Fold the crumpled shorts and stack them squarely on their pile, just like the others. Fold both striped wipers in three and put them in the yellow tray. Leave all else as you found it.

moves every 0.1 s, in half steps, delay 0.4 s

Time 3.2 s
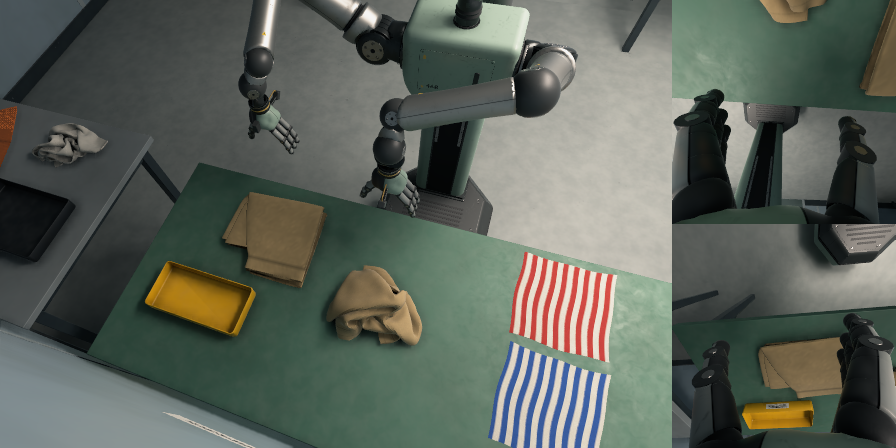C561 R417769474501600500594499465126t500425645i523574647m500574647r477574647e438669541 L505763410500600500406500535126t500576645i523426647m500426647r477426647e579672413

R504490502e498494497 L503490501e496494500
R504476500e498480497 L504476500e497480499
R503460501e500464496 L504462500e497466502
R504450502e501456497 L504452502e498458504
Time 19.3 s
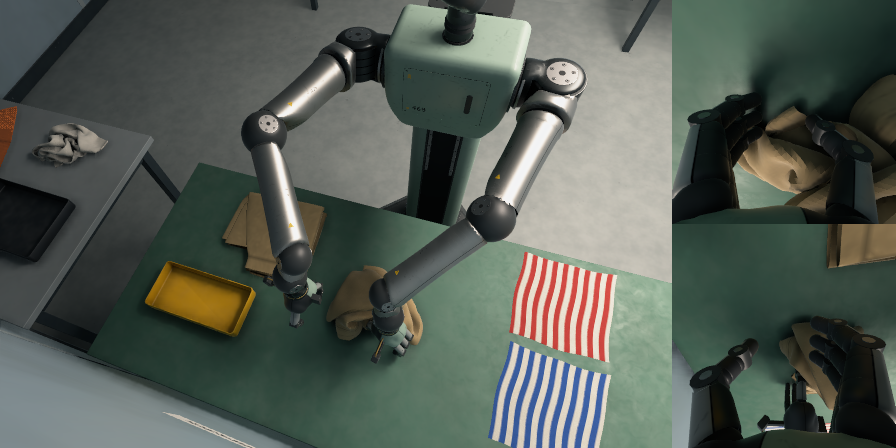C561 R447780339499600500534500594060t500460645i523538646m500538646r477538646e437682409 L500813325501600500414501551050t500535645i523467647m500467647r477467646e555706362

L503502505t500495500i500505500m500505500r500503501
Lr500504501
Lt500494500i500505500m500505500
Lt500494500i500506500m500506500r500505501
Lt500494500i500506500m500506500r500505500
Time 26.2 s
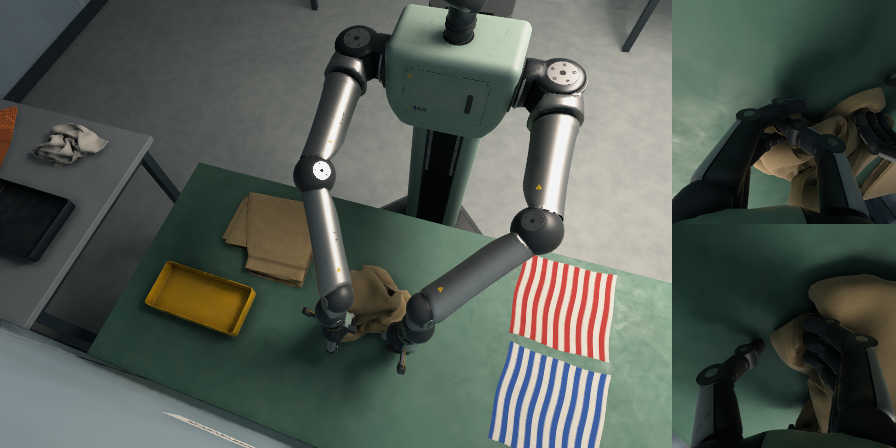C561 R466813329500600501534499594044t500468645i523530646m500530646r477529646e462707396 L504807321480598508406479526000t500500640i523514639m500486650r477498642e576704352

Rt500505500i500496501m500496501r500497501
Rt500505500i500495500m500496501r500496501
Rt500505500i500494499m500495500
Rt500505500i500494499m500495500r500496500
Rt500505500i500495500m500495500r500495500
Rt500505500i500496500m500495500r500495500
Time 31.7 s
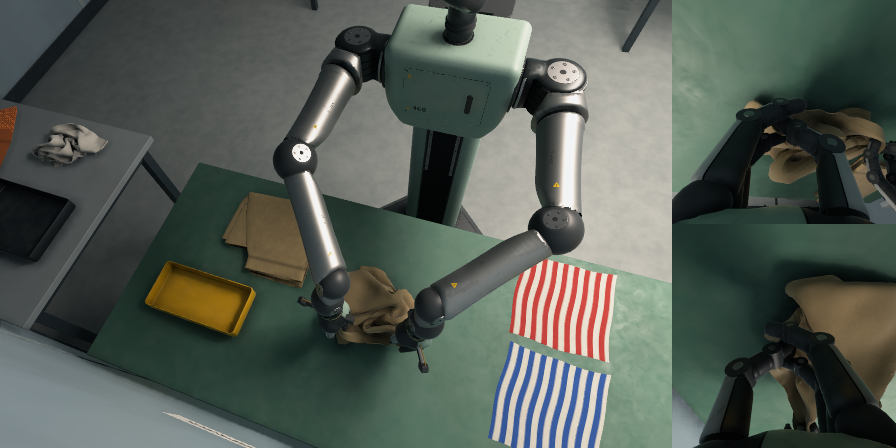C561 R465796331499600500534500594000t500502641i523489640m500517648r477499642e452693399 L511795319485599505402485488000t500499640i523514639m500486650r477498641e583698350

R502454515m500478492 L521462504501474495500r500502500e506470499
R502456518 L523462503500472496500r500502499e512468500
R502458518m500477491 L522460505500472496500m500526489e512470500
R502458518i500499500 L524460509501474495500e510466501
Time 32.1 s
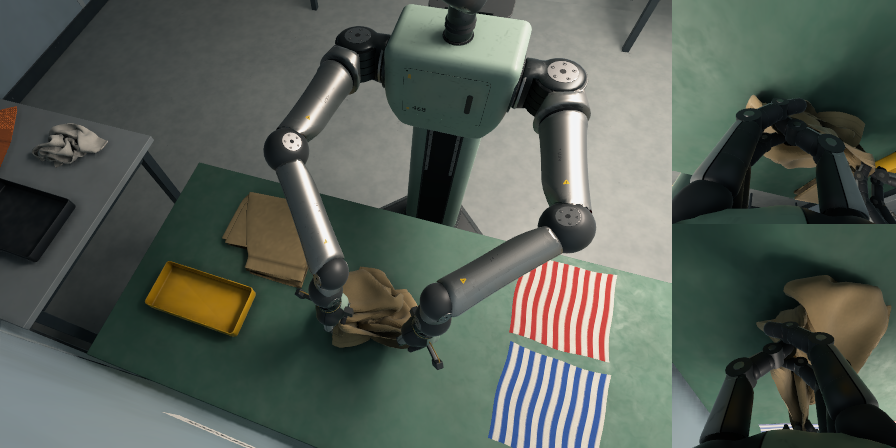C561 R465787333499600500534500594000t500502641i523488640m500517648r477499642e449687401 L515787318487599504406489468000t500499640i523514639m500485650r477498642e587695349

R502454518t500517488r500496498e495464508 L525458506501474495500t500485490e505460504
R501458521e497462511 L527462507500472493500e508460505
R501458521e496466512 L529458508500472493500e509458506
R497458523e493474511 L529458508501472495500e510458508
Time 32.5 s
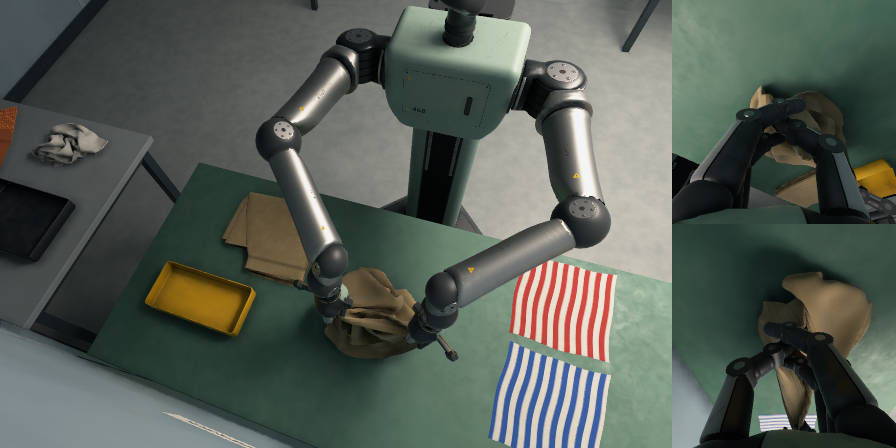C561 R466778336499600500534500594000t500502641i523488640m500517648r477499642e445681404 L519780319490599502414492450000t500499640i523514639m500485650r477499642e591688349

R497458525e491476512 L531458509501472495500e510460508
R497458525e495468515 L534458510500472493500e508458509
R495460526e498462515 L536456509499472491500m500526488e510456513
R491462527e496468516 L537458508500472493500e507458512
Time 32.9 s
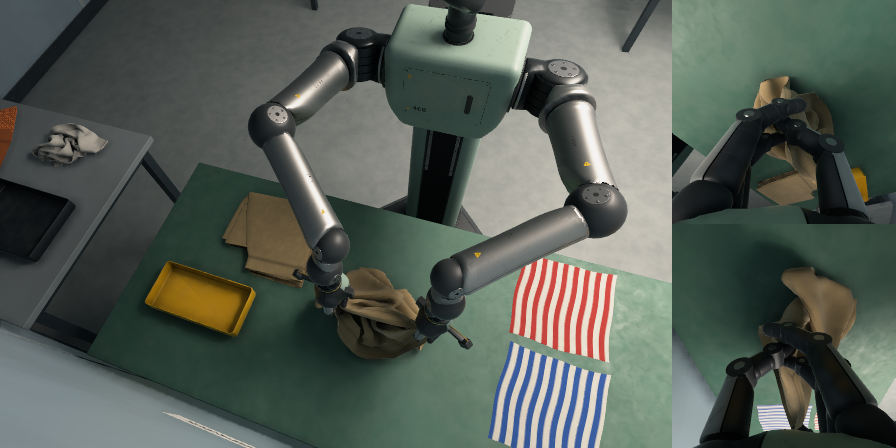C561 R468769339500600500534501594000t500502641i523487640m500517648r477501643e443673406 L523770320493600501426495433000t500499640i523514639m500486650r477499642e594679350

R492464526e493478516 L536460509500474493500e506458513
R491470524501504502500e494484513 L535466507500478493500e506462513
R489478521e497484511 L531472505500482493500e503474510
R485484518e500486507 L529480501500486493500
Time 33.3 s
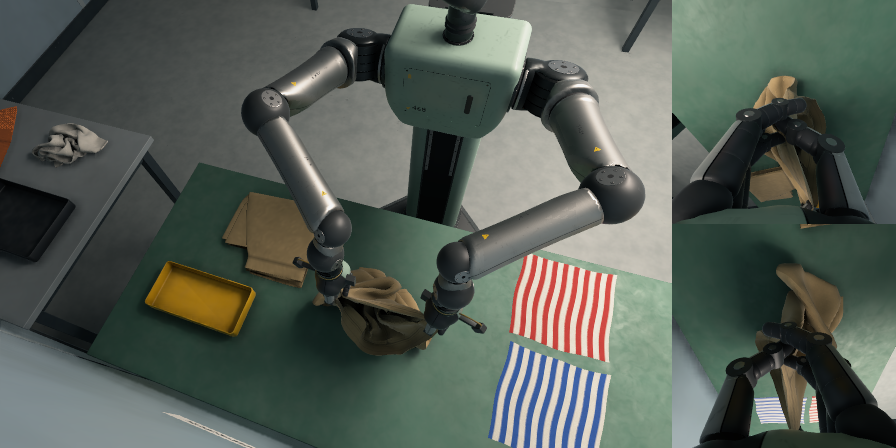C561 R469760343500600500533500594000t500502641i523487640m500517648r477503644e442666410 L528761322496600500441497420000t500499640i523514639m500486650r477498642e597669352

R482492513e502490503 L525490499r500506498
Re500498500
L520502495
hold
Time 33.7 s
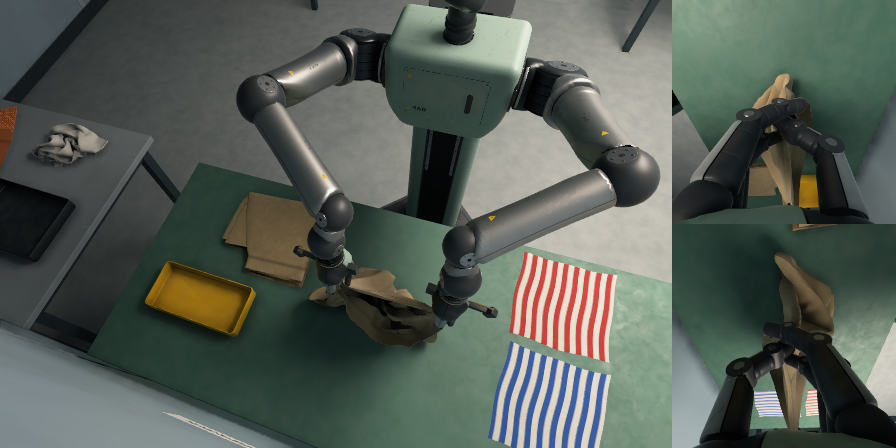C561 R471753347501600499533501594000t500502641i523487640m500517648r477505645e440661413 L531753325498600500454499411000t500499640i523514639m500486650r477495643e599661355

hold
hold
hold
hold
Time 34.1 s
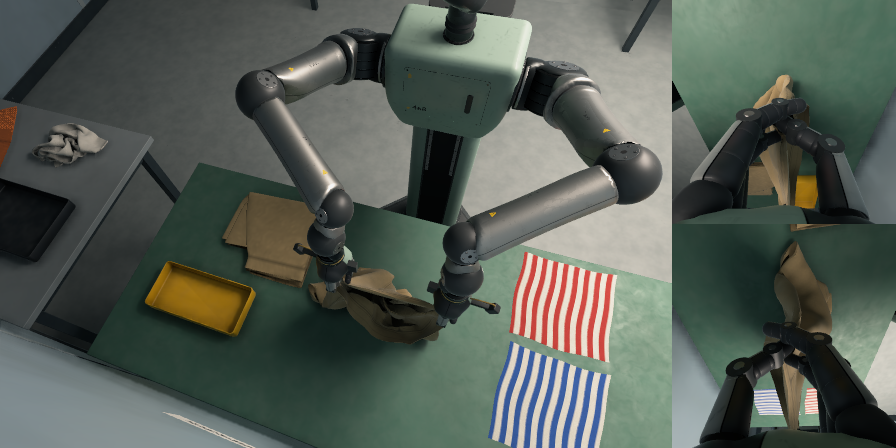C561 R471752347501600499533501594000t500502641i523487640m500517648r477505645e440659414 L532752325499600500456500410000t500499640i523514639m500486650r477494643e599660355

hold
hold
hold
hold
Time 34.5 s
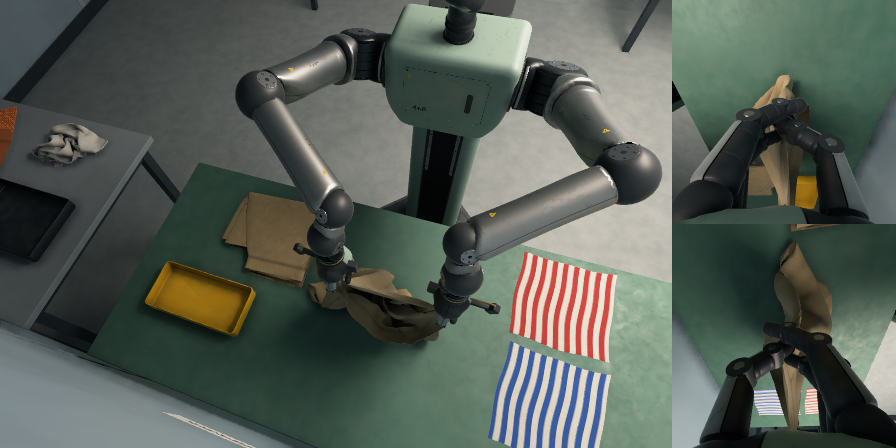C561 R471752347501600499534501594000t500502641i523487640m500517648r477505645e440659414 L532752325499600500456500410000t500499640i523514639m500486650r477494643e599660355

R489488509499502505500 L514488501495496499500
R496472509493502507500 L509472504491492501500
R503456512488502507500 L508456509488490503500e519476512
R505446516484502508500 L508446516483492503500e521456522
R507436519482502509500e497450537 L510436520480494505500e528450527
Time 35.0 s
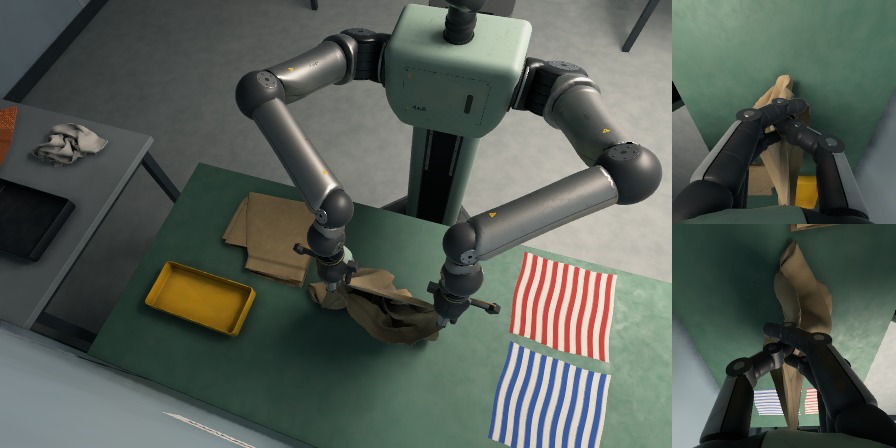C561 R471752347501600499534501594000t500502641i523487640m500517648r477505645e440659414 L532752325499600500456500410000t500499640i523514639m500486650r477494643e599660355

R506430525480502510500e501442544 L511430522479496508500e536456528
R508430528480502510500e496452547 L513428525479498508500
R509430530481500507500e492462545 L514430527481498507500
R509432530481500507500 L513432529480498505500e529454536
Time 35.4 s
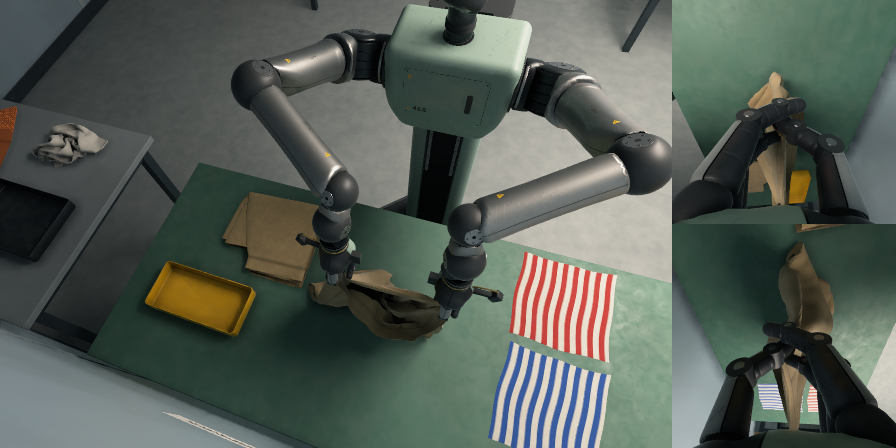C561 R473744348497599490534510594000t500502641i523487640m500517648r477505645e439654419 L532744327496600491462490408000t500499640i523514639m500486650r477494644e603654358

R508434533481502507500 L514434531480498505500e529450543
R506440534484502508500e504462545 L514438531483498506500e527462537
R508448533485500507500e510458543 L513446529487500506500e524474528
R508460525489500505500e509468534 L512460523490500503500
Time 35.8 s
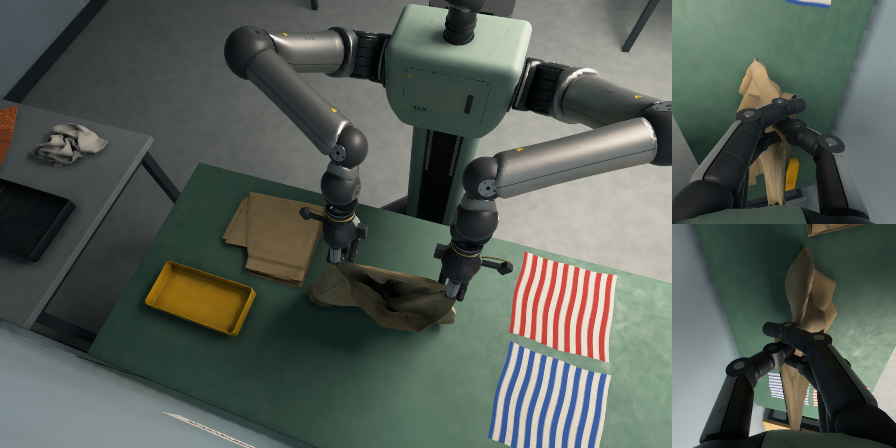C561 R475729353491597476533526591000t500502641i523487640m500517648r477505645e438643429 L534729332490597476465474410000t500499640i523514639m500486650r477494644e612645364

R504472518493502504500 L509472515492500502500
R499486510 L506486506
R498496504500500500500 L503494501
hold
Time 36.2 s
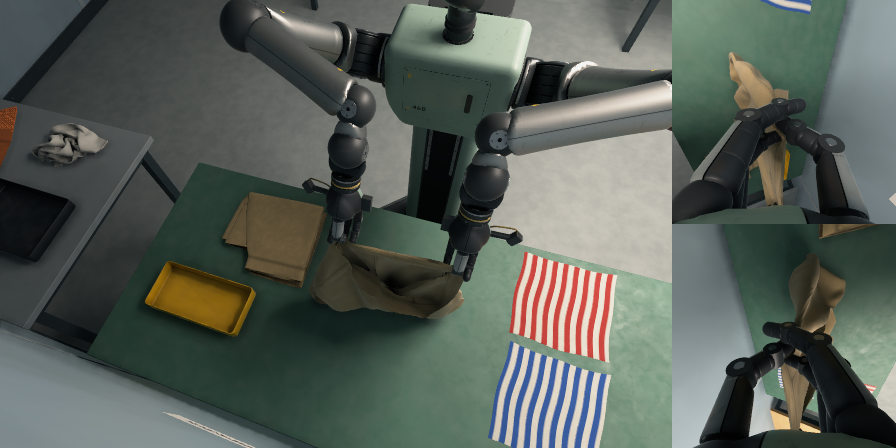C561 R477716359487592463531539586000t500502641i523487640m500517648r477505645e438635439 L536716338486592464468461414000t500499640i523514639m500486650r477494644e618636372

hold
hold
R499492505 L505492504
R498482504e501486497 L504482502e497486499
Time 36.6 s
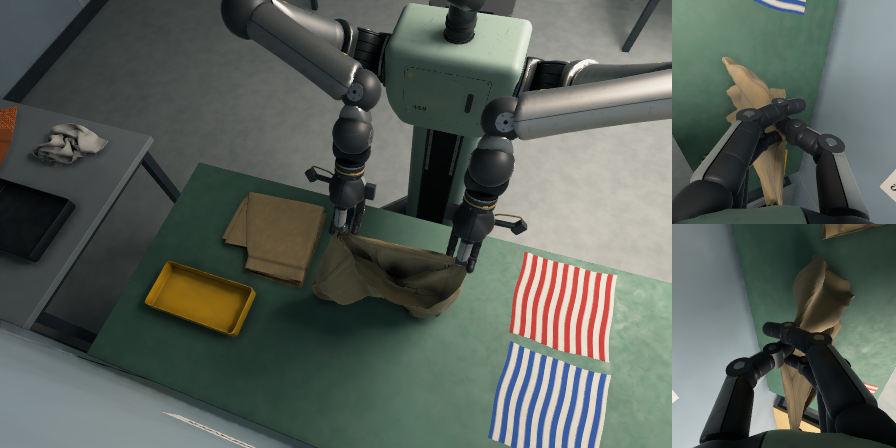C561 R478713361485591460531542585000t500502641i523487640m500517648r477505645e438633442 L537713340485591461468458415000t500499640i523514639m500486650r477494644e620634374

R497468502e500470496 L503468501e496470498
R497456502e501458497 L503456501e496458498
R498448504e502456499 L504448502e498456501
R498448504e502458499 L504446502e498456501
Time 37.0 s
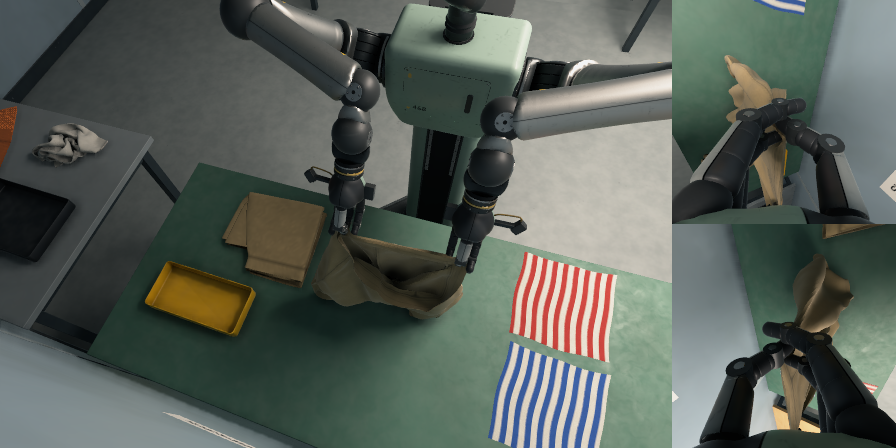C561 R478712361486591460531542585000t500502641i523487640m500517648r477505645e438633443 L537712340485591461468458415000t500499640i523514639m500486650r477494644e620634374

R498452504e501460497 L504450502e497460499
R498456504e501460497 L503456501e498460497
R498458504e501460497 L503460501e498462497
R497460502e500460496 L503460501e498462497
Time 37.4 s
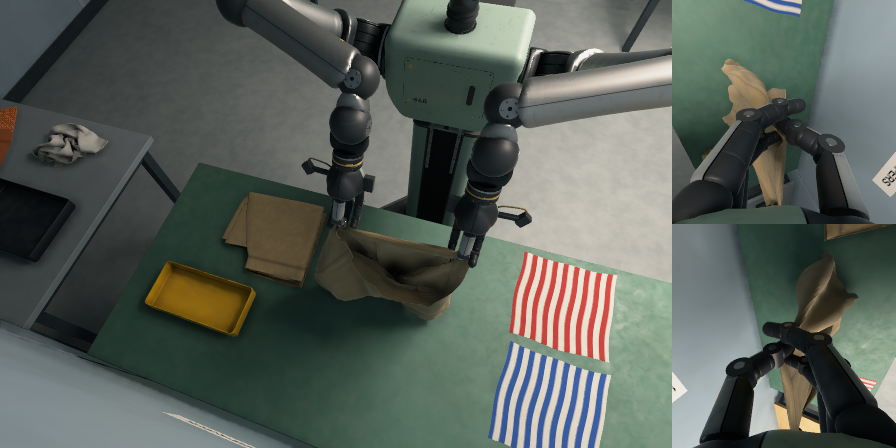C561 R478703361486591460531542585000t500502641i523487640m500517648r477505645e438624443 L537703340485591461468458415000t500499640i523514639m500486650r477494644e620626375

R497460502e500460496 L503458501e498460497
R498456504e501458497 L503454501e496458498
R499456505e501460497 L503456501e498460497
R498460504e500462496 L504460502e498462497
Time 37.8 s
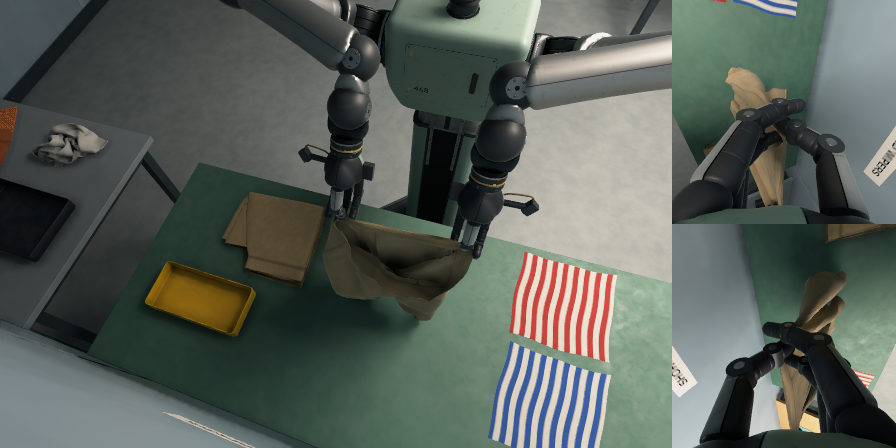C561 R478694361486591460531542585000t500502641i523487640m500517648r477505645e438615443 L537694340485591461468458415000t500499640i523514639m500486650r477494644e620616375

R498468504e499464494 L503466501e497464495
R498482504e499476491 L503480501e496476493
hold
hold
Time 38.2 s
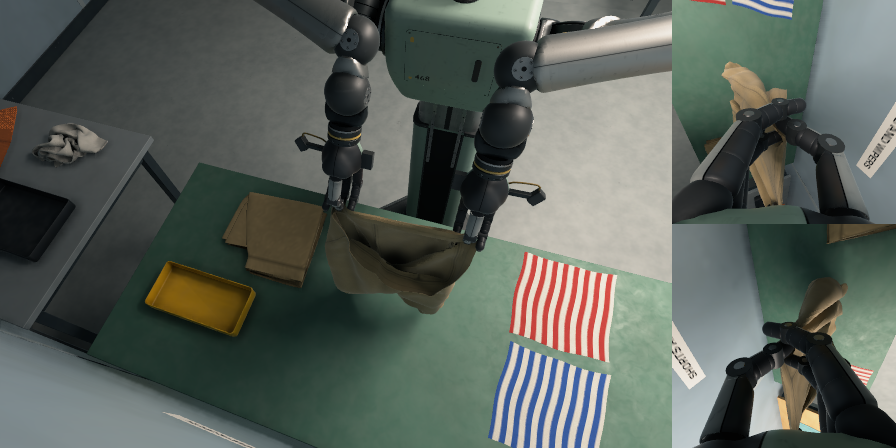C561 R478685361486591460531542585000t500502641i523487640m500517648r477505645e438606443 L537684340485591461468458415000t500499640i523514639m500486650r477494644e620607375

R497498502
hold
hold
hold
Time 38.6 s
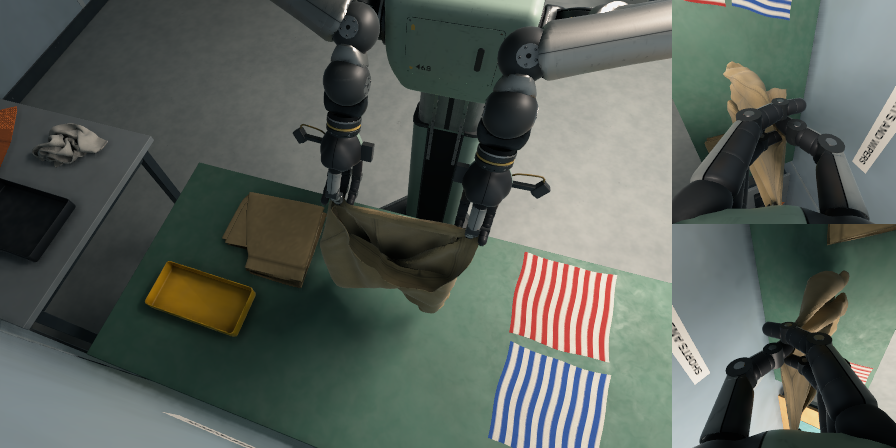C561 R478680361485591460531542585000t500502641i523487640m500517648r477505645e438600443 L537680340485591461468458415000t500499640i523514639m500486650r477494644e620602374

hold
hold
hold
hold
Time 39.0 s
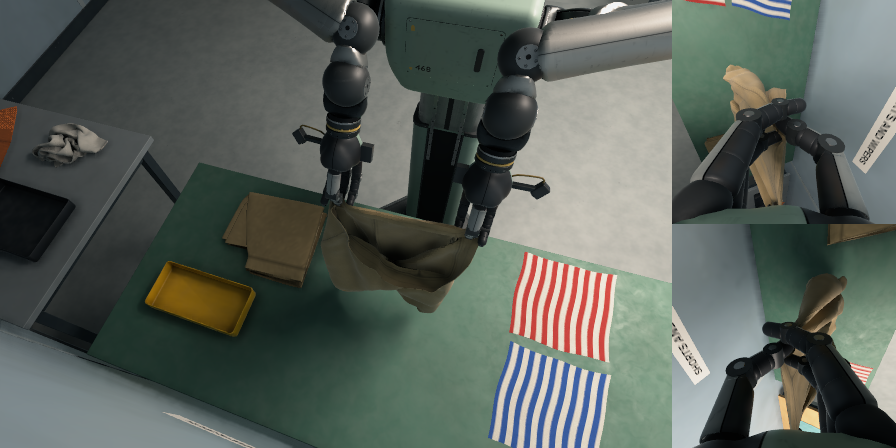C561 R478680361486591460531542585000t500502641i523487640m500517648r477505645e438600443 L537680340485591461468458415000t500499640i523514639m500486650r477494644e620602374

hold
hold
hold
hold
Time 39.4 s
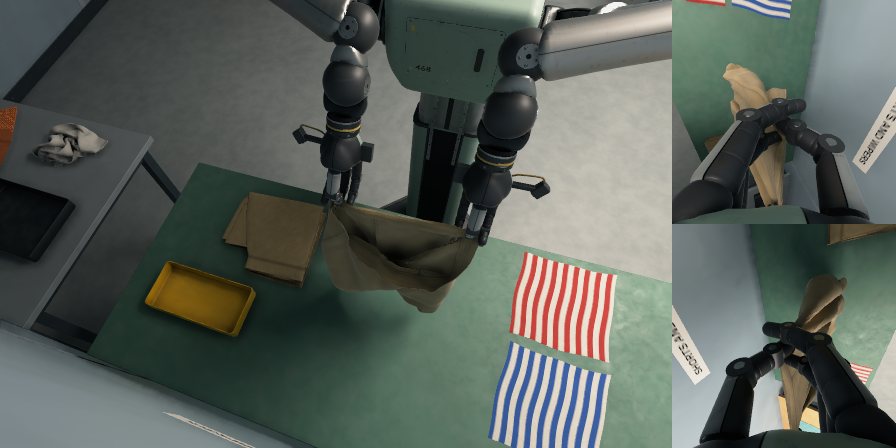C561 R478680361486591460531542585000t500502641i523487640m500517648r477505645e438600443 L537680340485591461468458415000t500499640i523514639m500486650r477494644e620602374

hold
hold
hold
hold
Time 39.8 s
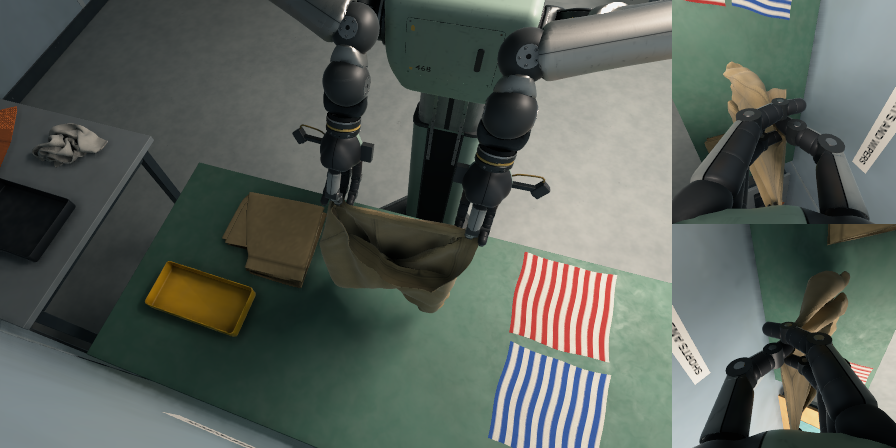C561 R478680361486591460531542585000t500502641i523487640m500517648r477505645e438600443 L537680340485591461468458415000t500499640i523514639m500486650r477494644e620602374

hold
hold
hold
hold
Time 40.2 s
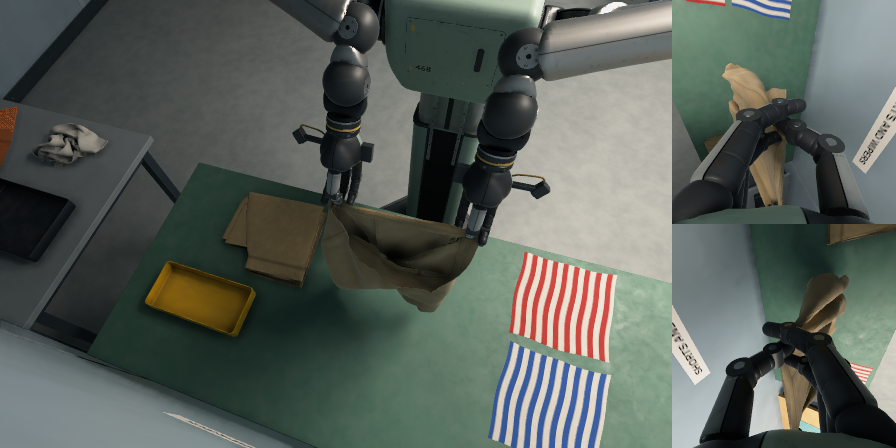C561 R478680361486591460531542585000t500502641i523487640m500517648r477505645e438600443 L537680340485591461468458415000t500499640i523514639m500486650r477494644e620602374

hold
hold
hold
hold
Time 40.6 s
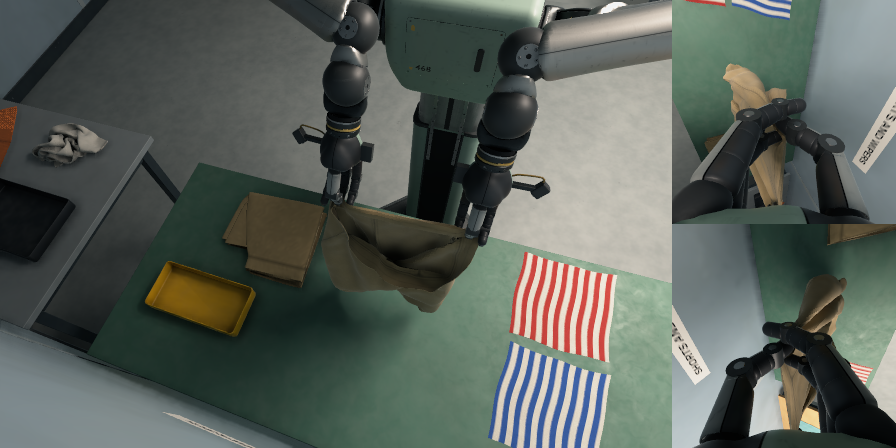C561 R478680361486591460531542585000t500502641i523487640m500517648r477505645e438600443 L537680340485591461468458415000t500499640i523514639m500486650r477494644e620602374

hold
hold
hold
hold
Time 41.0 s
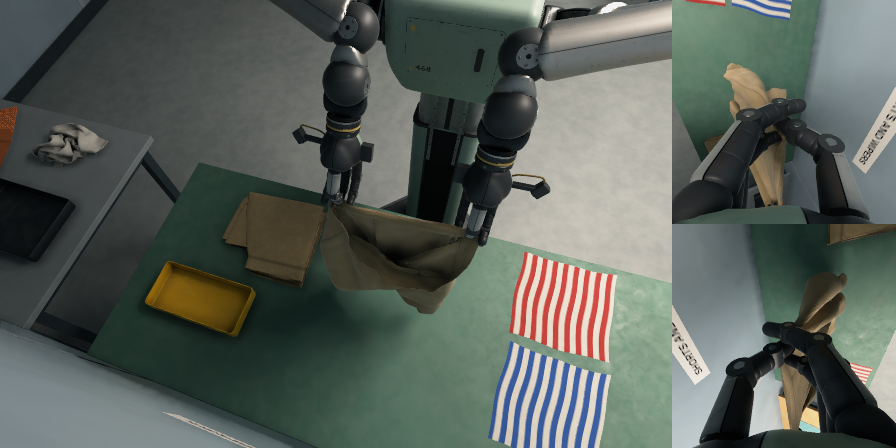C561 R478680361486591460531542585000t500502641i523487640m500517648r477505645e438600443 L537680340485591461468458415000t500499640i523514639m500486650r477494644e620602374

hold
hold
hold
hold
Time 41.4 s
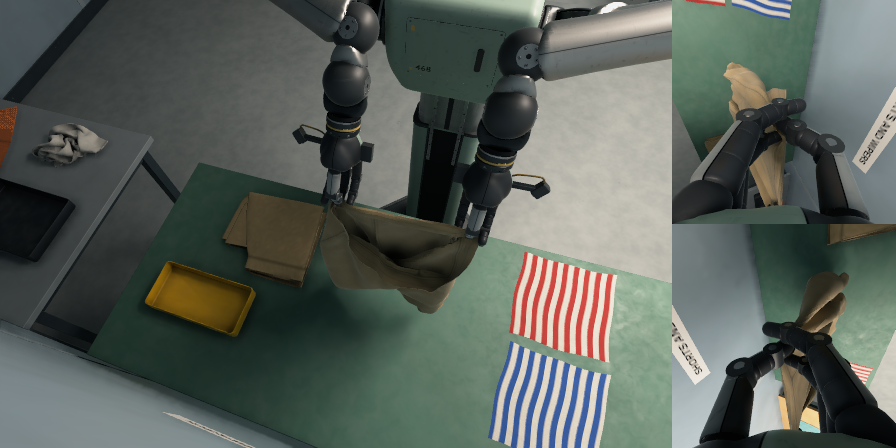C561 R478680361486591460531542585000t500502641i523487640m500517648r477505645e438600443 L537680340485591461468458415000t500499640i523514639m500486650r477494644e620602374

hold
hold
hold
hold
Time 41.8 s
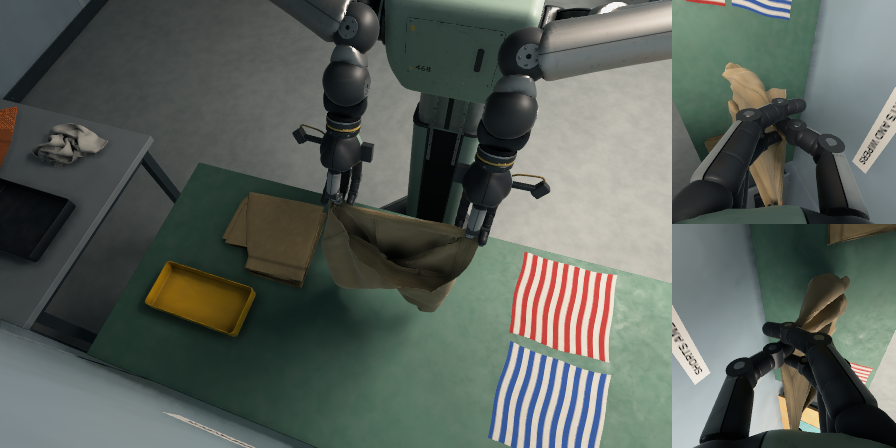C561 R478680361486591460531542585000t500502641i523487640m500517648r477505645e438600443 L537680340485591461468458415000t500499640i523514639m500486650r477494644e620602374

hold
hold
hold
hold
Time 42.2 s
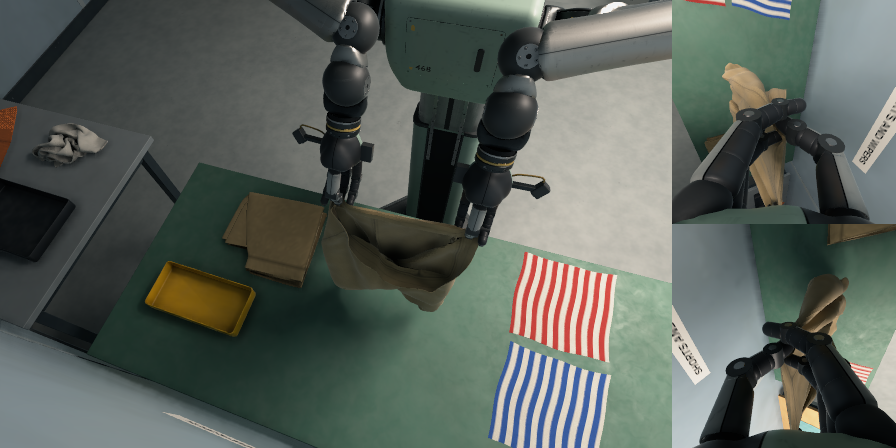C561 R478680361486591460531542585000t500502641i523487640m500517648r477505645e438600443 L537680340485591461468458415000t500499640i523514639m500486650r477494644e620602374

hold
hold
hold
hold
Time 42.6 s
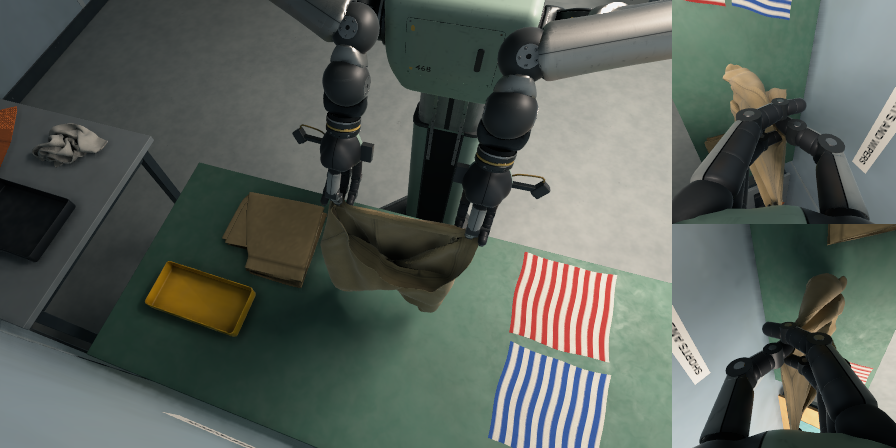C561 R478680361486591460531542585000t500502641i523487640m500517648r477505645e438600443 L537680340485591461468458415000t500499640i523514639m500486650r477494644e620602374

hold
hold
hold
hold
hold
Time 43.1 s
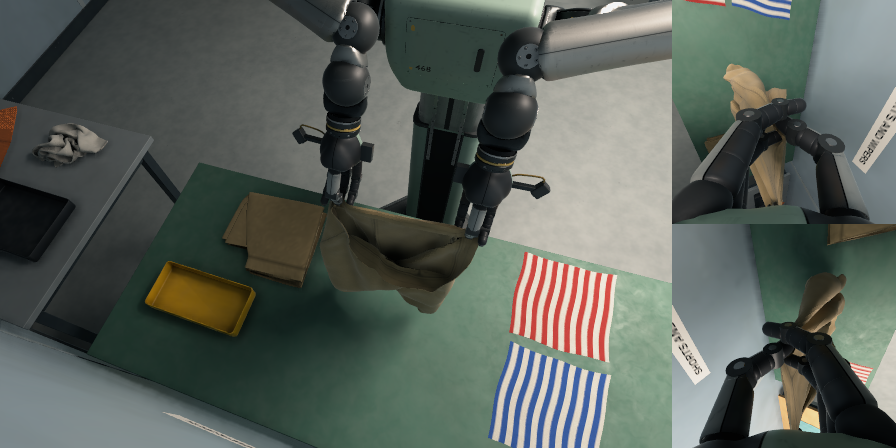C561 R478680361486591460531542585000t500502641i523487640m500517648r477505645e438600443 L537680340485591461468458415000t500499640i523514639m500486650r477494644e620602374

hold
hold
hold
hold
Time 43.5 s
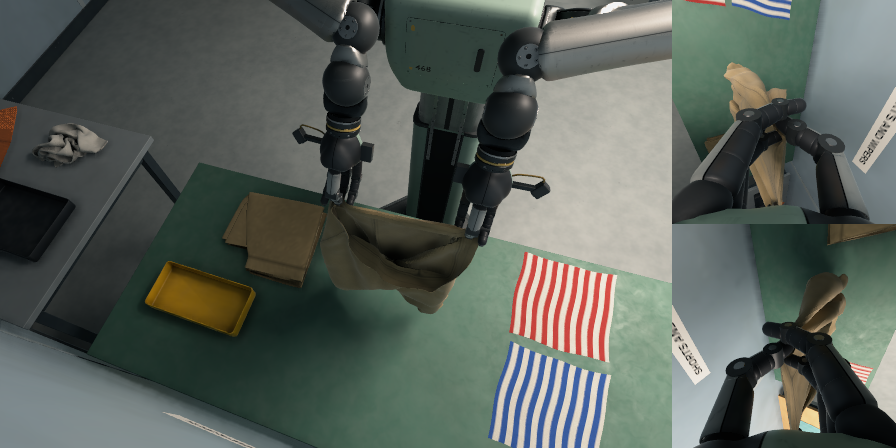C561 R478680361486591460531542585000t500502641i523487640m500517648r477505645e438600443 L537680340485591461468458415000t500499640i523514639m500486650r477494644e620602374

hold
hold
hold
hold
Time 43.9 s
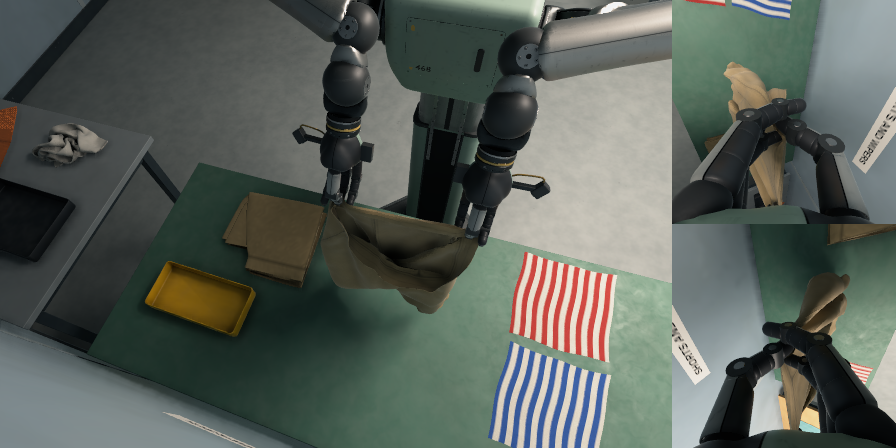C561 R478680361486591460531542585000t500502641i523487640m500517648r477505645e438600443 L537680340485591461468458415000t500499640i523514639m500486650r477494644e620602374

hold
hold
hold
hold
hold
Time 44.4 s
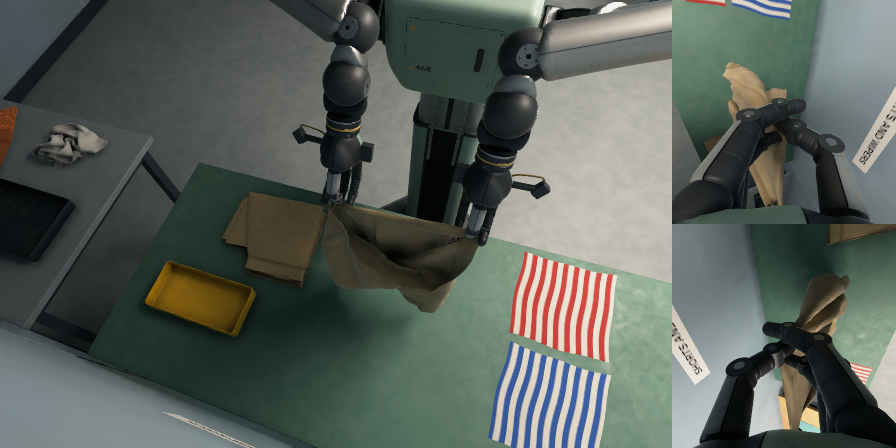C561 R478680361486591460531542585000t500502641i523487640m500517648r477505645e438600443 L537680340485591461468458415000t500499640i523514639m500486650r477494644e620602374

hold
hold
hold
hold
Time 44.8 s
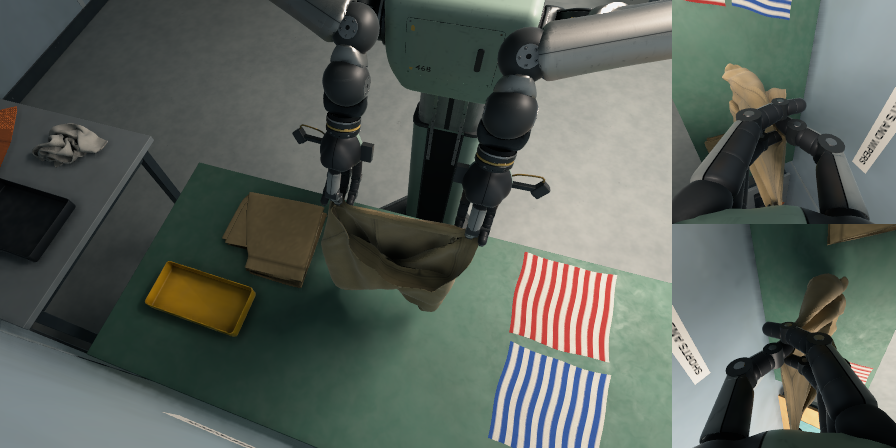C561 R478680361486591460531542585000t500502641i523487640m500517648r477505645e438600443 L537680340485591461468458415000t500499640i523514639m500486650r477494644e620602374

hold
hold
hold
hold
hold
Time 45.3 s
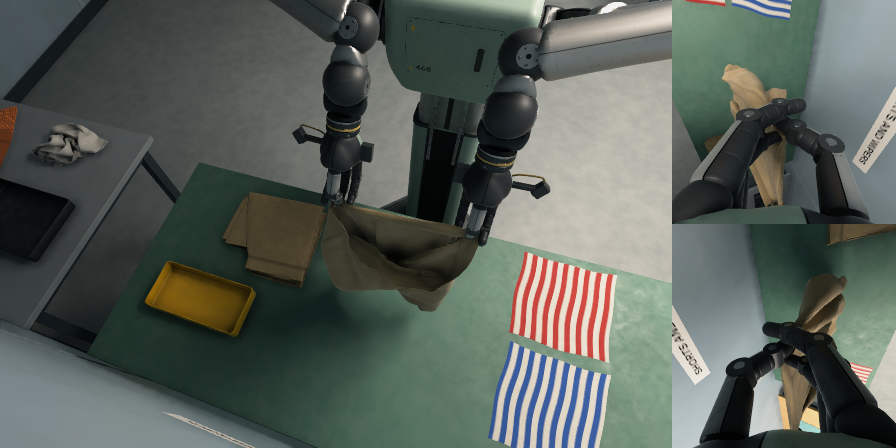C561 R478680361486591460531542585000t500502641i523487640m500517648r477505645e438600443 L537680340485591461468458415000t500499640i523514639m500486650r477494644e620602374

hold
hold
hold
hold
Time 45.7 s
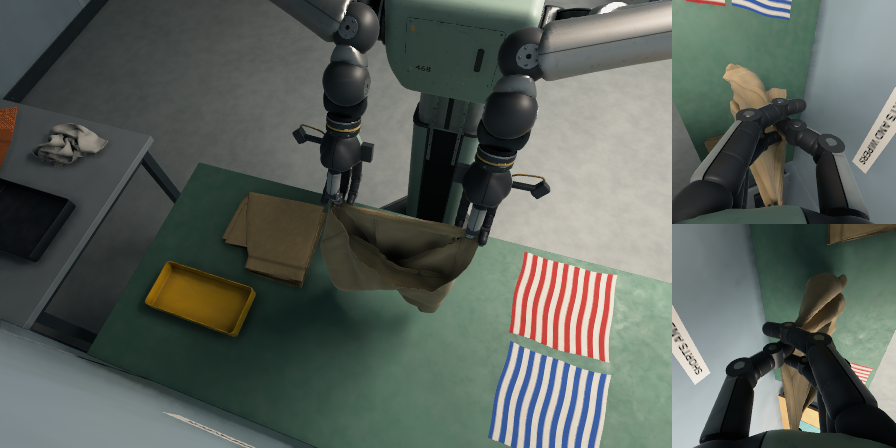C561 R478680361486591460531542585000t500502641i523487640m500517648r477505645e438600443 L537680340485591461468458415000t500499640i523514639m500486650r477494644e620602374

hold
hold
hold
hold
hold
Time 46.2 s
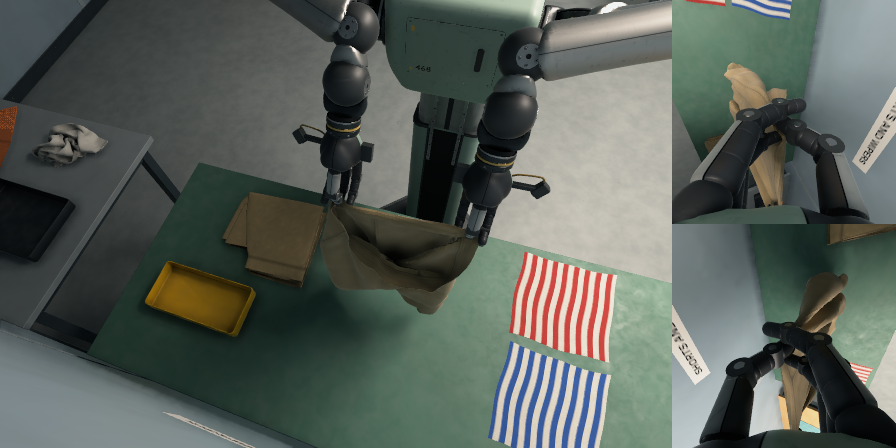C561 R478680361486591460531542585000t500502641i523487640m500517648r477505645e438600443 L537680340485591461468458415000t500499640i523514639m500486650r477494644e620602374

hold
hold
hold
hold
hold
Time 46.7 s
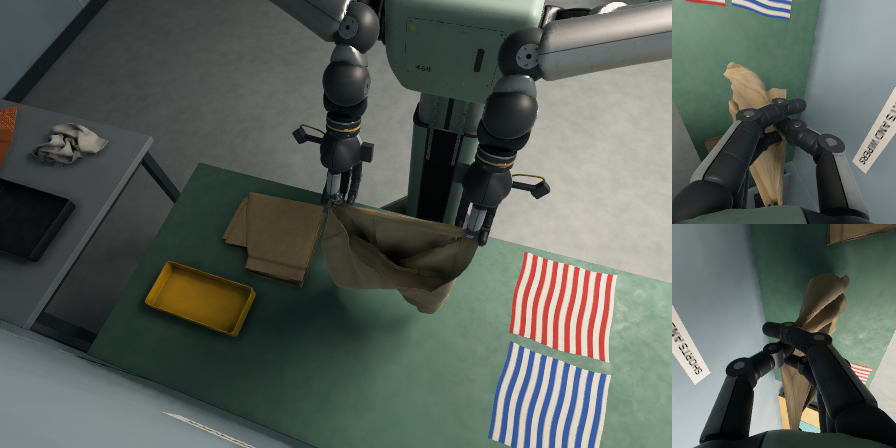C561 R478680361486591460531542585000t500502641i523487640m500517648r477505645e438600443 L537680340485591461468458415000t500499640i523514639m500486650r477494644e620602374

R493500485497502502500 L500500484496500500500
R490500464493502504500 L495500461489500502500
R484502444489500505500 L490502441488500503500
R481502430485500507500 L487502428486500504500
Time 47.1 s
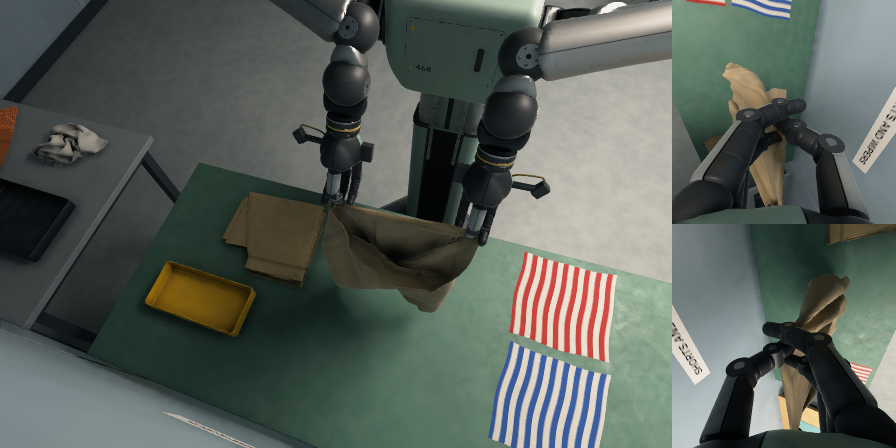C561 R478680361486591460531542585000t500502641i523487640m500517648r477505645e438600443 L537680340485591461468458415000t500499640i523514639m500486650r477494644e620602374

R478502422483500506500 L486502419483500506500
R478502417481500507500e516512465 L485502413481500507500e489518481
R477502416481502507500 L485502413481500507500e484518482
R477500416479502508500 L485500413479500508500e483520480
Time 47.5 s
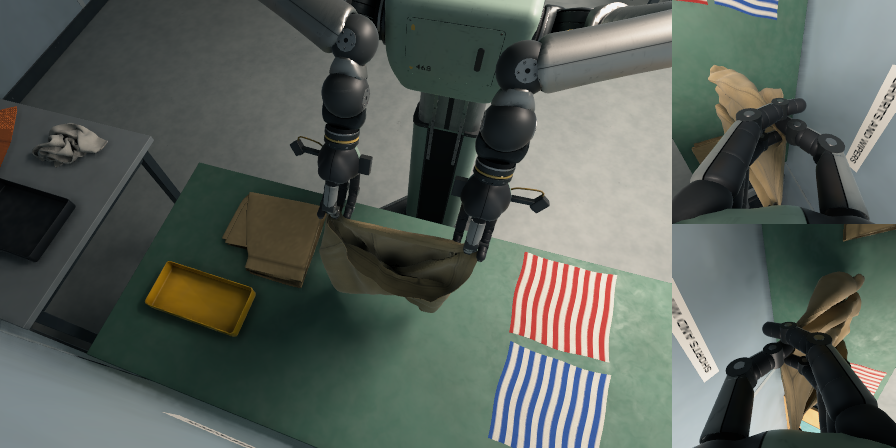C561 R476680352483588455530548582000t500502641i523487640m500517648r477505645e439601439 L534680330483588455469452418000t500499640i523514639m500486650r477494644e618603373

R476500414479500508500 L484500412478500506500
R476500414481500507500 L484500412480500505500
R476502423484500508500 L485502418483500506500
R478502434484500508500 L488502430483500506500
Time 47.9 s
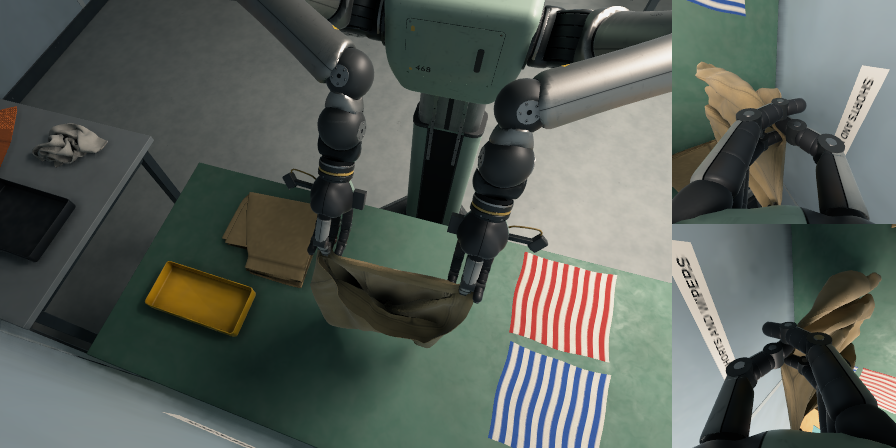C561 R471681333479580444528560575000t500502641i523487640m500517649r477505645e442604432 L530681312479580445472441424000t500499640i523514639m500486650r477494644e616607369

R483500449487502506500 L493500446486500504500
R488500470490502503500 L497500464490500503500
R497512499 L505512497
R505526527498500501500e495506499 L514526527e505506497
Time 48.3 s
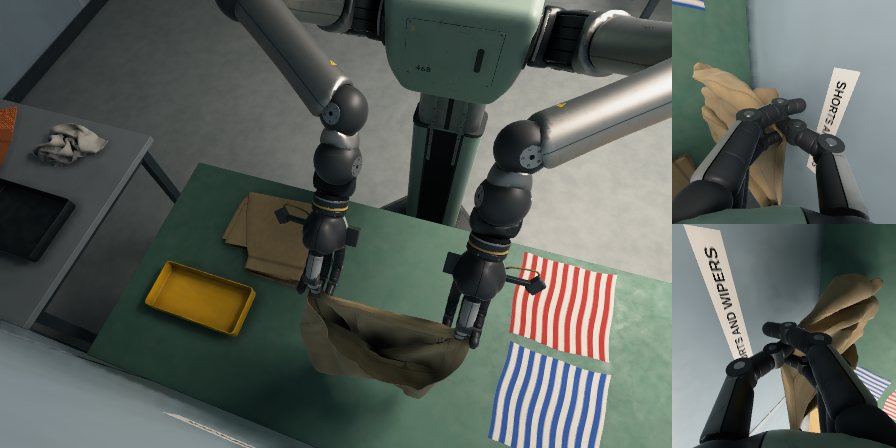C561 R467682314476572434524570567000t500502641i523487640m500517649r477505645e445609424 L526681293475572435475430433000t500499640i523514639m500486650r477494644e612611365

R511542549502500499500e490504503 L522542548501500497500
R517554562503500498500 L525552560503500498500
R518564568504502500500 L528564565505500497500
R520570572506502499500 L529570567505500497500
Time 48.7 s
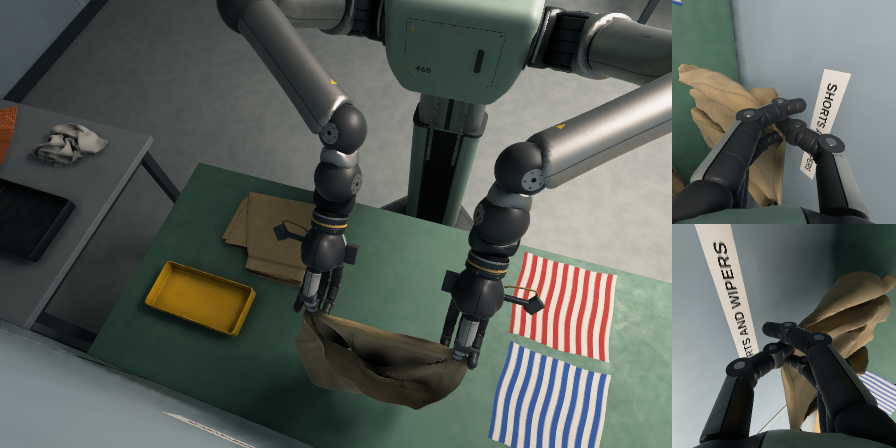C561 R466684309474568431523574564000t500502641i523487640m500517649r477505645e447612420 L525684288474568431477427436000t500499640i523514639m500486650r477494644e611615362

R520576572 L530574568505498497500
R520576572506500499500e497520488 L529576571505498497500e501518490
R520576572506500499500e502520485 L529576571505500497500e497524488
R520576572506502499500e505524478 L528574569505500497500e504546476
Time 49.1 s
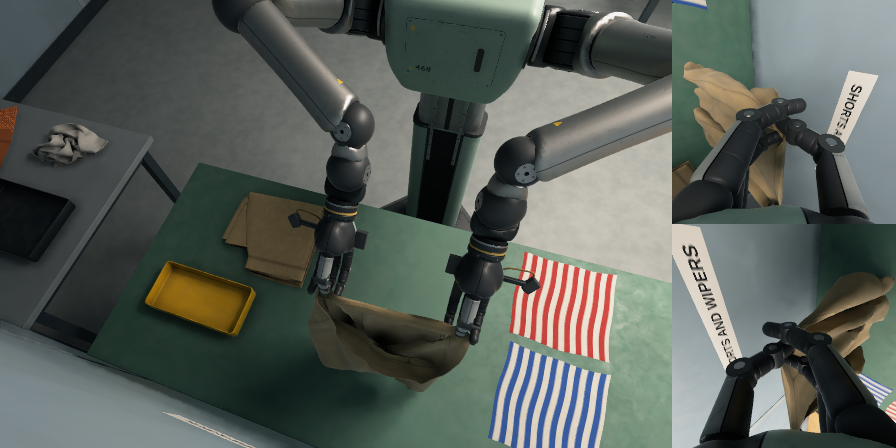C561 R471696322475569432524572565000t500502641i523487640m500517649r477505645e444612421 L529696301475570433476429434000t500499640i523514639m500486650r477494644e615616362

R520578572506502499500e507530473 L528576569505500497500e500552474
R521578569e507534470 L529578567
R521578569504500500500e515536467 L528578565502500496500
R519578570506500499500e520540464 L527578568504500495500e487562475
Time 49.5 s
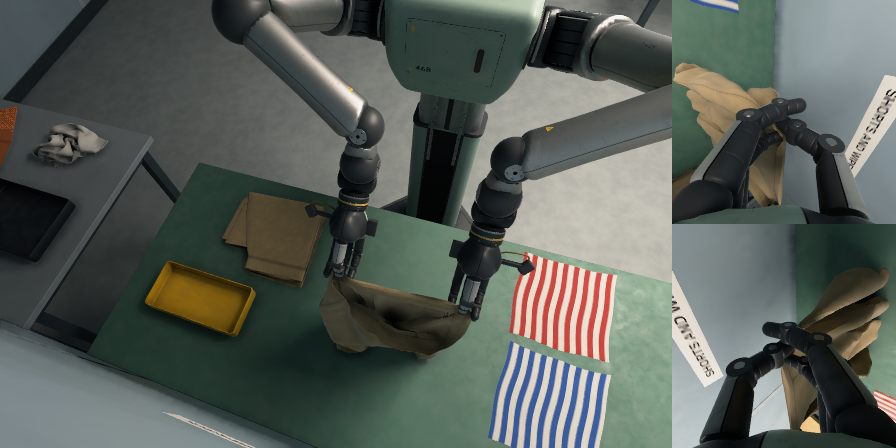C561 R476712337477572435525569568000t500502641i523487640m500517649r477505645e443616419 L535712316476573436475431432000t500499640i523514639m500486650r477494644e617620360

R518578568506502499500e523544460 L527578568505500497500e489570474
R519580570506502499500e513568459 L527578568505500497500
R519580570504500500500e511580460 L527578568505500497500
R519580570504500500500e523578460 L527580568505500497500
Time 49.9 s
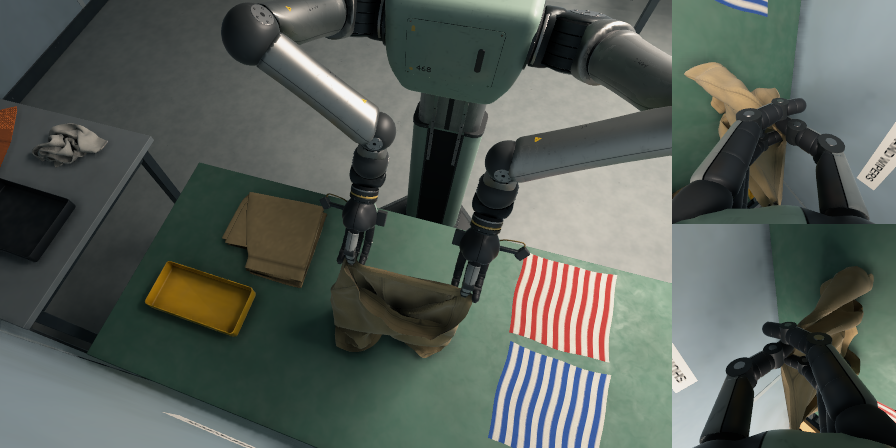C561 R482729351478575437525566570000t500502641i523487640m500517649r477505645e446622413 L540729330477575438474434430000t500499640i523514639m500486650r477494644e614629355

R519580570507500500500 L527578568505500497500
R519580570509500499500 L527578568507500496500
R519580570511502498500 L529578567510500494500
R518580568512502497500 L529580567512500493500e486580497
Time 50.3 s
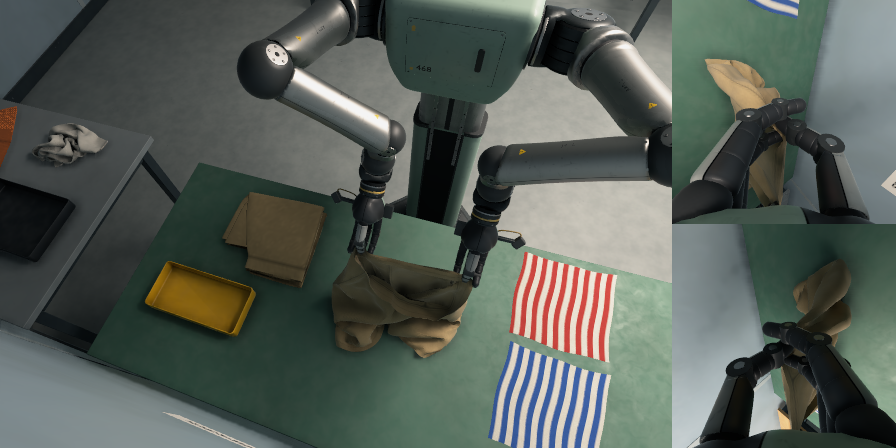C561 R487746365478577440527564572000t500502641i523487640m500517649r477505645e449635405 L546746344477578441474437427000t500499640i523514639m500486650r477494644e609642351

R518580568514500496500 L527580568512500493500e503596501
R518580568514500496500 L526578566513500494500e514588508
R519582570514500496500 L527580568513500494500e535594511
R519580570514500496500 L527580568513502494500e561602524
